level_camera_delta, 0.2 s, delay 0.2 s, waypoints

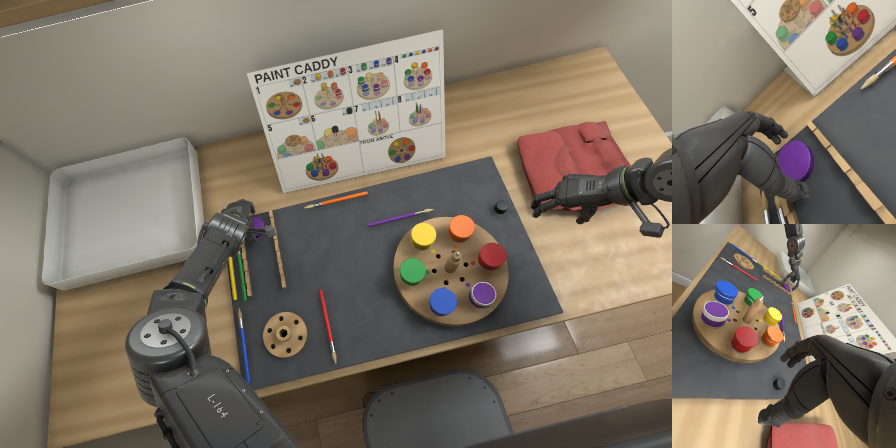R 362 742 323, 0 100 0, -96 0 29, 66, tips 12 0 105, 20 79 105, 5 79 105, -8 34 55, -18 33 50. L -283 861 378, 0 100 -1, 22 -1 -98, 63, tips 13 -2 105, 20 -77 106, 5 -77 105, -8 -34 56, -18 -33 50. Base. Camera 894, -8 91 40, 100 9 0

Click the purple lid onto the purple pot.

R501500500500499500501m500500500r500500500l500500500 L500511500501500500486t500493500i500507500m500509500r500500500l500500500 B500501500
